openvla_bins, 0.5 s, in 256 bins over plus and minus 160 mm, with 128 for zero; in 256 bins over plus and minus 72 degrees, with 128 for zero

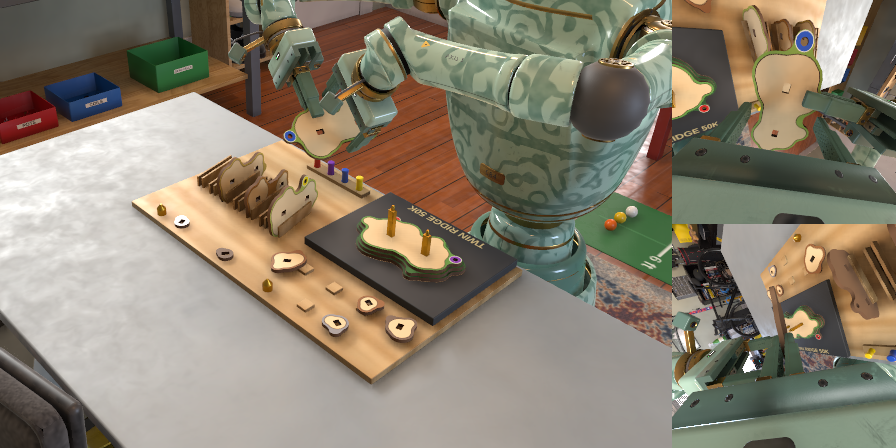R -35 -180 1212, 36 92 -18, -34 31 89, 5. L 10 -167 1204, -34 31 89, -40 -90 17, 87. Base. Camera 755, 3 -83 -56

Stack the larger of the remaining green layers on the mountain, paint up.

128 128 128 128 128 128 0 126 130 134 128 128 128 202 128 128 128
